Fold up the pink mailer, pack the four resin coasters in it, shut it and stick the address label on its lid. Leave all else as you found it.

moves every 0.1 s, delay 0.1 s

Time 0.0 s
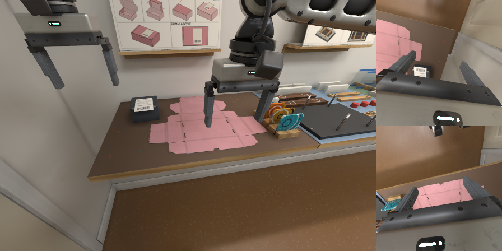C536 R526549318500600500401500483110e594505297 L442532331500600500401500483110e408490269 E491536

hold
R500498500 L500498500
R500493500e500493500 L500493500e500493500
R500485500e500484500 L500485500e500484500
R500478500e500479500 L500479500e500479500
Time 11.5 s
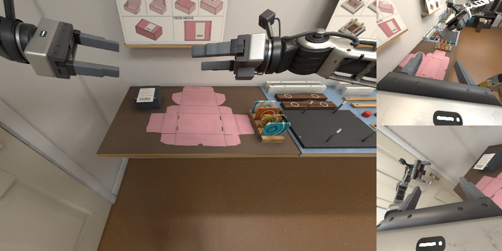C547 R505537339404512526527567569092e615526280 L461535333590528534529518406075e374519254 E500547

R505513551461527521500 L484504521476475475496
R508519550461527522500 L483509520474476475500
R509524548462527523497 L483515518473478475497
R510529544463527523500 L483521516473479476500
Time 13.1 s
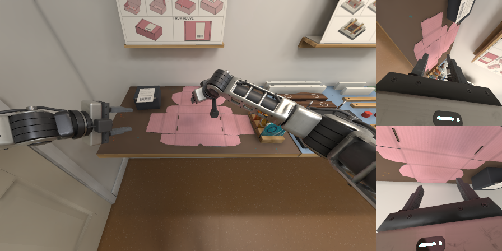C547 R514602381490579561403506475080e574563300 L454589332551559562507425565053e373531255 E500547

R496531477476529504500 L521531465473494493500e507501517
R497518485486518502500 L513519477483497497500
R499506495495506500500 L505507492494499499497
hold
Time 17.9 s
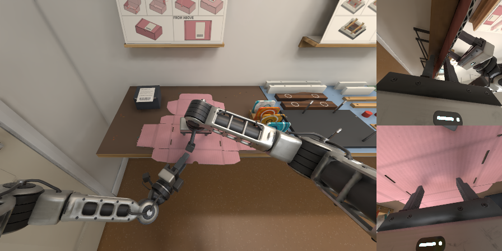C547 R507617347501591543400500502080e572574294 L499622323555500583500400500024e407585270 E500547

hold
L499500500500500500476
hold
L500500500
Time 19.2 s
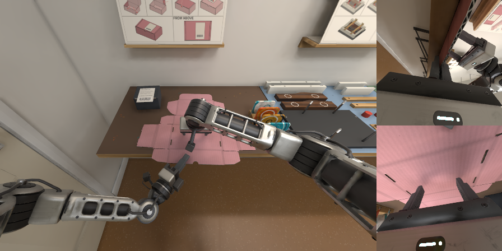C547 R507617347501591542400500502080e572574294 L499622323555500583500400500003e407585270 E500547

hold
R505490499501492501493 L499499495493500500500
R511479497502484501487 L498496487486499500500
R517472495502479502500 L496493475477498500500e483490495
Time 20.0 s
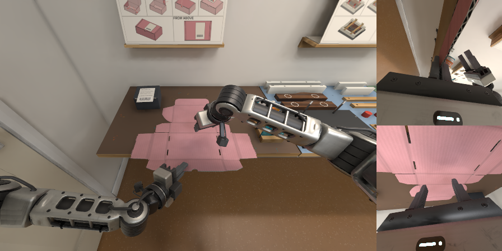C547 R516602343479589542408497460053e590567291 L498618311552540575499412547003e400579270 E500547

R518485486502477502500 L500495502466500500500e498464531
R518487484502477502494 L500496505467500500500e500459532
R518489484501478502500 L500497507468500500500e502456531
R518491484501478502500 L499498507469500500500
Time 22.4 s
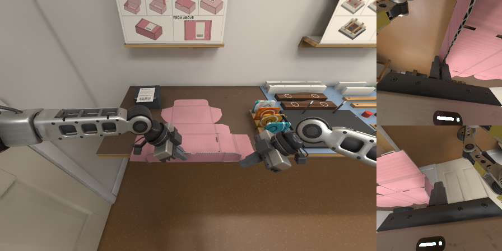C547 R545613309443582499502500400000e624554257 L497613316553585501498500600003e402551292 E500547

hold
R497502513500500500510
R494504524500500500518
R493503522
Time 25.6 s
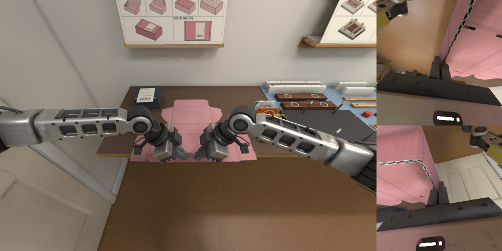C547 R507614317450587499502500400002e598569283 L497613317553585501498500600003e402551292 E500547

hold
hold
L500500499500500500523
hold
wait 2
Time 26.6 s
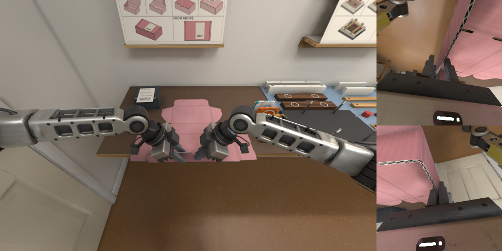C547 R507614317450587500502500400003e598569283 L492612316553585501498500600026e396550287 E500547

L453484501500500499500
L451485501500500498500
L452486499500501498494
L451489496
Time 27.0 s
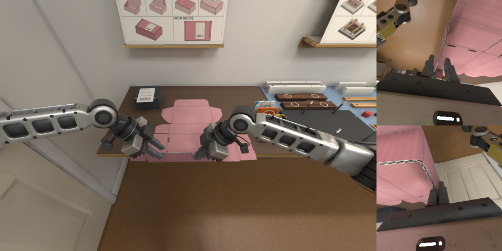C547 R507614317450587500502500400003e598569283 L475606317555584501498500600026e386546277 E500547

L463497489500500499490
L482510479
L501519480500500499491e496501491
L512523491
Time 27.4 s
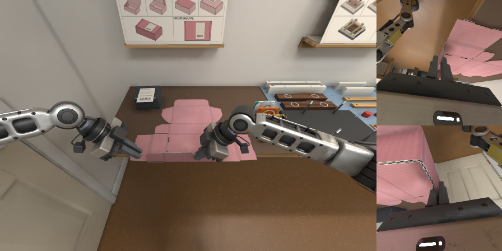C547 R507614317450587500501500400003e598569283 L460605312556583501498499600009e377543263 E500547

L516520505500500499506
L513516516
L509509519499500500518
L507503515
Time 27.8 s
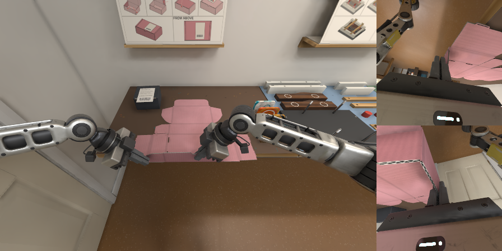C547 R507614317450587500502500400003e598569283 L465613312557582501498500600002e380546268 E500547

L508500511500500500514
L511500509
L515500508501500500510
L519500506
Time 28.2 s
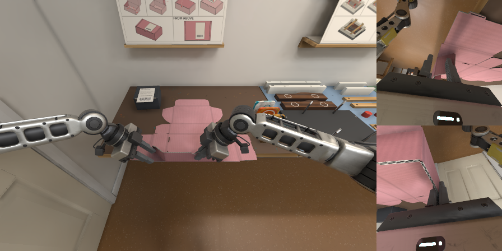C547 R507614317450587500501501400003e598569283 L470614318557582500499500600042e385549275 E500547

L520499506500500500507
L520500505
L520500503500500500493e512501514
L520500498e510500512
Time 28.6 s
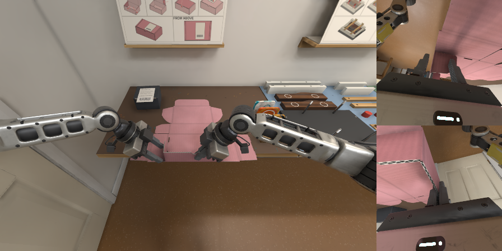C547 R507614317450587500501500400003e598569283 L478614320557582501499500600049e390550281 E500547

L517500496500500500480
L515500493
L512500493500500499492
L507500494
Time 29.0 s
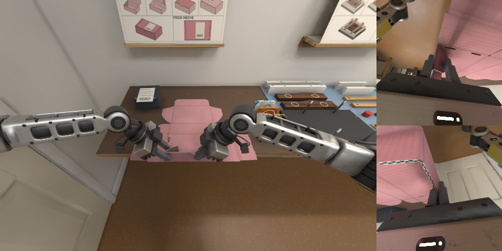C547 R507614317450587500501500400003e598569283 L484614319557582501499500600029e393550284 E500547

L503500496
L502500498
L498496500500500500509
L493489502
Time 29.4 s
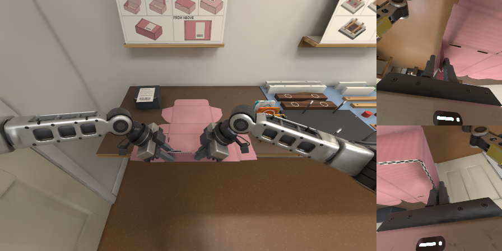C547 R507614317450587500502500400003e598569283 L486614317558582501498500600021e393551284 E500547

L489481503500500500511
L488475503
L488475503495495500500
L487479502484485499500
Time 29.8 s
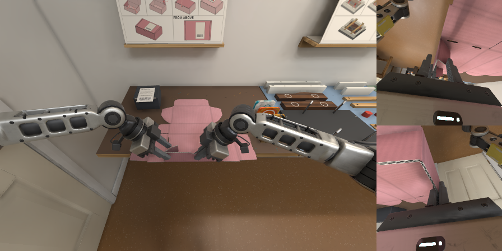C547 R507614317450587500502500400003e598569283 L482607318558582501498500600037e390547282 E500547

L486483501475476497500e492490493
L485484501470471497500
L483485502468469497503
L482485503466467496500
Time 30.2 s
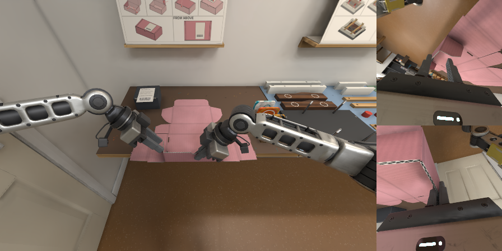C547 R507614317450587500502500400003e598569283 L476599319561579494469532590037e387543279 E500547

R500501499502500500500 L481487504463465496500
R500502498506500500500 L481488505462463496500
R500504497511500500500 L481489506460463497500e492495489
R501507496516500500500 L480491507458465498500e494494492
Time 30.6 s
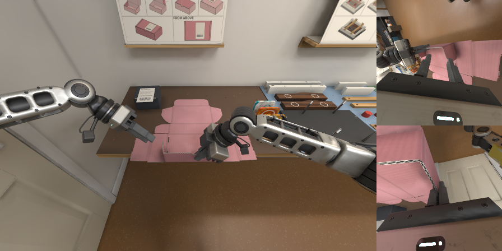C547 R507614317450586503502505400003e599570282 L469593320571570488438570536040e383542273 E500547

R501510495521500500500 L480494510455467500500e500496501
R501512494524500500500 L481496512452470502500
R500513495526500500500 L484498515451473502503
R500514496526500500500 L488500519452474502500
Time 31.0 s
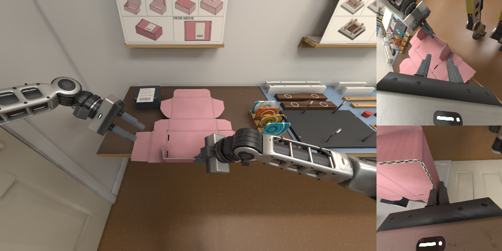C547 R507617315449581530501535406003e603573275 L460590324579559482440566455040e382541273 E500547

R500514498526500500500 L494504521453475502500e515513517
R500514499527500500500 L500506521454476502500e516524513
R500514500526500500500 L504508520456477501500e517531510
R500512501523500500500 L506508519459477502500e515529506
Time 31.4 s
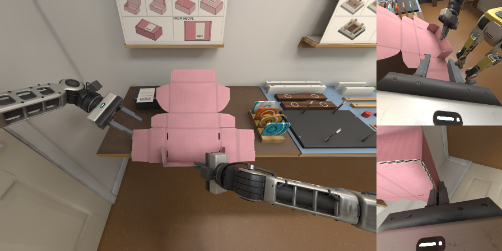C547 R507622314449562559500569428003e604582262 L457590333586545476466514407043e388546280 E500547

R500510502519500499500 L506507516462479502500e512525502
R500508502514500499500 L505506512466481501500e508520499
R501505502508500500500 L504504507475486501500e504513498
R501503501503500500500 L502502503488493501500
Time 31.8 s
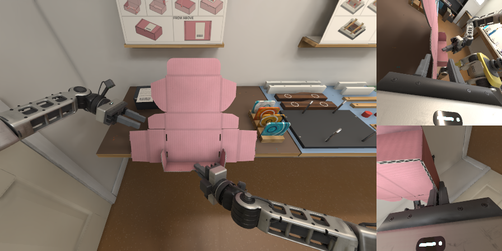C547 R507625314449543575501587451003e602589250 L459593339592534481496460409043e394557282 E500547

hold
L500500501500500500500
hold
hold
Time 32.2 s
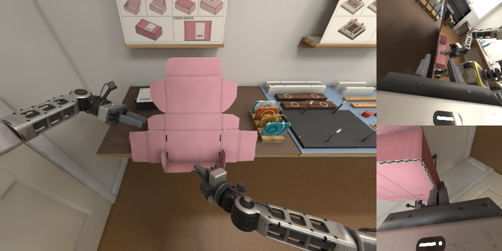C547 R507626314449540576501588453003e602589249 L460594340593533483501450413043e394559281 E500547

L509504504498500500497
L519507507496500500492
L531506505
L537503502499500500492
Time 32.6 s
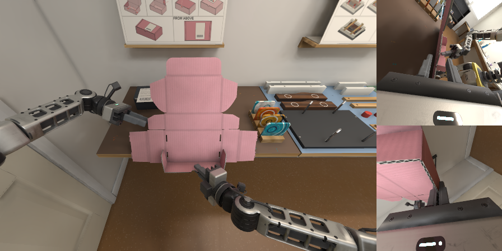C547 R507626314449540576501588453003e602589249 L463595342593532481501447415035e397560284 E500547

L540501500
L536500500500499500494
L526500500
L514500500
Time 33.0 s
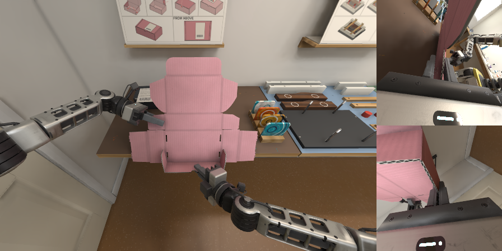C547 R507626314449540576501588453003e602589249 L479596342593532481501447415021e402562287 E500547

L505500501
L501500501500500500480
hold
R500501502499500500500 L499501501
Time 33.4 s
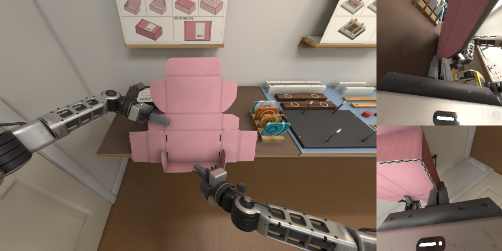C547 R507626314449540576501588453003e602589249 L483596342593532482501447415003e404563288 E500547

R500499502496500500500 L499502503502500500500
R500498502492500500500 L499503505505500500500
R498496502487501500500 L497505508507500500500
R496494502483501500500 L495507510509500500500
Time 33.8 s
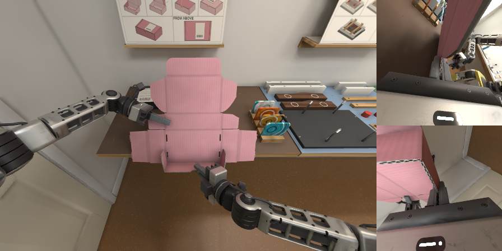C547 R507625314449545573501585448003e603588251 L483596343593532482501449414003e404563288 E500547

R493492502480500500500 L492510512512500500500
R492492502478500500500 L491512512513500501500
R490492502477501500500 L489514511514499501500
R490492502476501500500 L489515509514499501500
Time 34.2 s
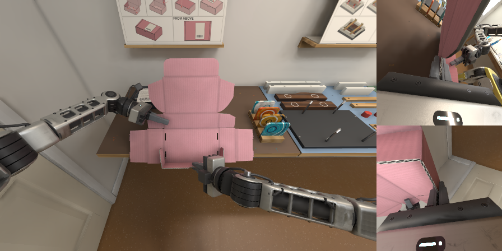C547 R505622314449564557502567426003e602583264 L481600347593534487501461408003e406565288 E500547

R490492503476501500500 L488516508513500501500
R490492503477501500500 L488517506513500501500
R490493503477501500500 L489518504513500501500
R490493504477501499500 L489518502513500501500
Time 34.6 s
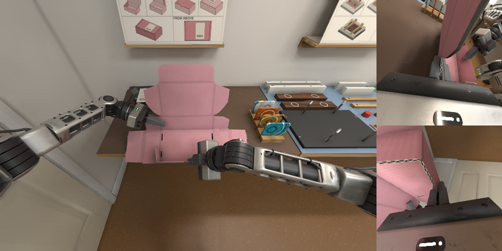C547 R501618315449580532502538408003e598577276 L476606350593536494501479402003e405567286 E500547

R490494504478501499500 L489517501512500501500
R491495504482501499500 L490515500510500500500
R493496503487501500500 L492511499507500500500
R495498502491501500500 L494507499505500500500
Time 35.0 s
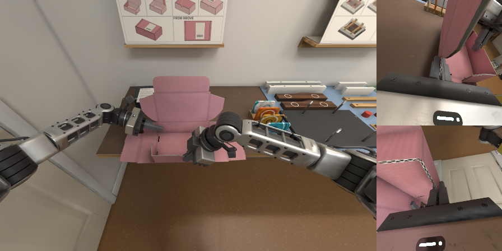C547 R497615316450586506502508400003e591574285 L472613350593537500502495400003e404570283 E500547

L497503499
hold
hold
R500500500499501500527
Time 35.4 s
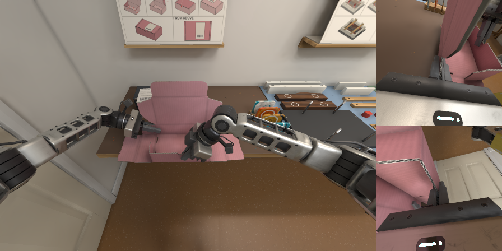C547 R495614317450586500502501400003e588574287 L471615350593537502502499400003e404571282 E500547

hold
R500500501500500500500
L500500500501501500500
R501492499500500500510
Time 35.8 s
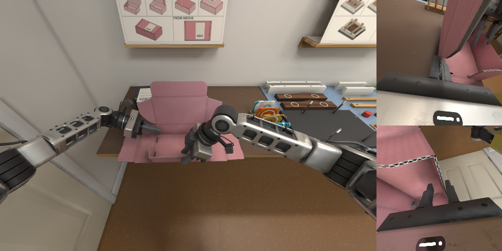C547 R495614317450586499502500400030e588574287 L471615350593537502502499400003e404571282 E500547

R503479496
R508469497
R513465500
R520469507496505501497
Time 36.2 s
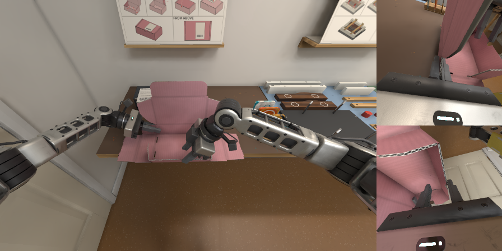C547 R497607316450586499502500400040e590571288 L471615350593537502502500400003e404571282 E500547

R528479514488514503500
R536488522480523505490e523490489
R541492527476528506500
R543495530474530507491
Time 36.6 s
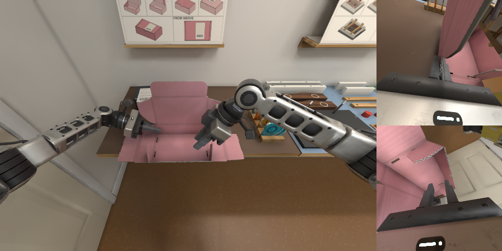C547 R509597321446584495483484403027e598566286 L471615350593537501502500400003e404571282 E500547

R543500531473532507500
R542506533472533507491
R539512535472533507500
R533515538473532507491
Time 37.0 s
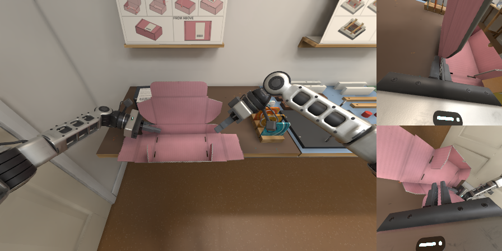C547 R529597337433574491444442441009e604565281 L471615350593537501502500400003e404571282 E500547

R525515543475530506500
R512518542479525505500
R496524536485518503500
R485527523491511502500
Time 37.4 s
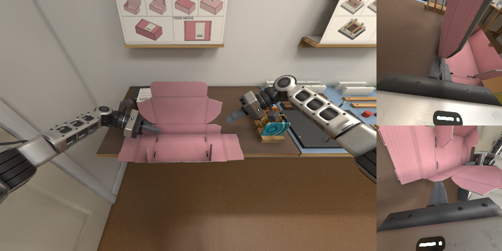C547 R538603352425566496435425486000e599566285 L471615350593537501502500400003e404571282 E500547

R481527507497505500500
R484522492
R489512484
R495505481505501499500e519505482
